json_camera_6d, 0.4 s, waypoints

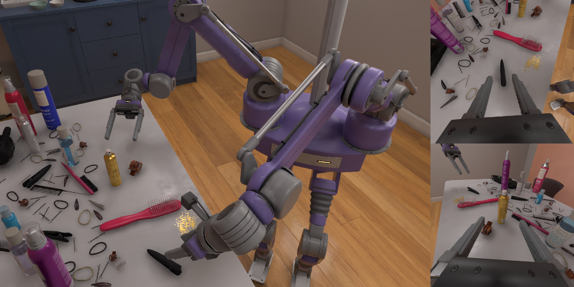R -306 -23 1102, -7 85 -53, -100 -5 6, 80. L -83 230 760, -52 37 77, 58 -50 64, 44. Camera 767, 0 -79 -62
{"right": {"position": [-0.306, -0.023, 1.102], "rotation": [-0.027, -0.531, -0.847, -0.997, -0.047, 0.062], "gripper": 0.080}, "left": {"position": [-0.083, 0.230, 0.760], "rotation": [-0.623, -0.780, -0.047, 0.584, -0.505, 0.635], "gripper": 0.044}}

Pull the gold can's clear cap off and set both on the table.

{"done": true}
